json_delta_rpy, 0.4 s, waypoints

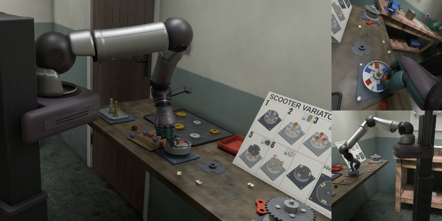R 485 -127 53, 11 -13 -99, -78 -62 -1, 2, tips 16 34 124, 16 58 125, 7 45 63, -10 42 56, -22 42 51. Base. Camera -610 -820 624, 79 52 -33, 57 -82 7

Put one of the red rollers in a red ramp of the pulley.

{"arm": {"position": {"x": 0.3, "y": 0.2, "z": -0.2}, "grip": 0.09, "thumb": {"thumb_x": -0.3, "thumb_y": -4.9, "thumb_z": 0.0}, "index": {"index_x": -1.1, "index_y": 4.8, "index_z": 0.1}, "middle": {"middle_x": 0.0, "middle_y": 0.0, "middle_z": -0.2}, "ring": {"ring_x": -0.5, "ring_y": -0.5, "ring_z": 0.7}, "little": {"little_x": 0.4, "little_y": 0.0, "little_z": -0.1}}}
